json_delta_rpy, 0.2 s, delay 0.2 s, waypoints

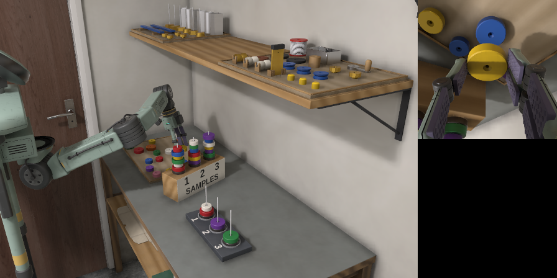R 812 88 110, 20 -21 -96, 74 68 1, 48. Base. Camera 206 -1404 822, 41 82 -39, 89 -45 -2

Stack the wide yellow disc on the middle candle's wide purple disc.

{"arm": {"position": {"x": -103.8, "y": -56.4, "z": 38.1}, "rotation": {"roll": 0.1, "pitch": 0.6, "yaw": -0.1}, "grip": 0.32}, "base": {"forward": 0.0, "left": -0.3, "turn_left": 0.0}}
